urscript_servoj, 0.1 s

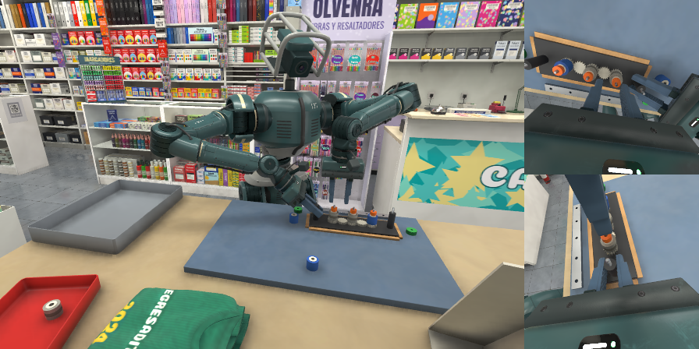R joints 86 57 -108 131 -136 30 38, 406 -66 60, 41 66 -63, 85 -53 0, 18. L joints 108 9 -107 89 -72 77 43, 437 -20 109, 0 1 -100, -53 -85 -1, 32. Torso joints 366. Base. Camera 1043 -482 454, -88 32 -35, 34 94 1
servoj([1.4973, 0.9938, -1.8838, 2.2845, -2.3698, 0.5174, 0.6625]) # right
rq_move(214) # right
servoj([1.8833, 0.1537, -1.8744, 1.5556, -1.2496, 1.3418, 0.7581]) # left
rq_move(181) # left
set_torso([0.366])
set_base([0.000, 0.000, 0.0000])

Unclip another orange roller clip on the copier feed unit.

servoj([1.4978, 0.9856, -1.8889, 2.2762, -2.3664, 0.5235, 0.6575]) # right
rq_move(255) # right
servoj([1.8548, 0.1306, -1.8894, 1.5549, -1.2720, 1.3120, 0.7812]) # left
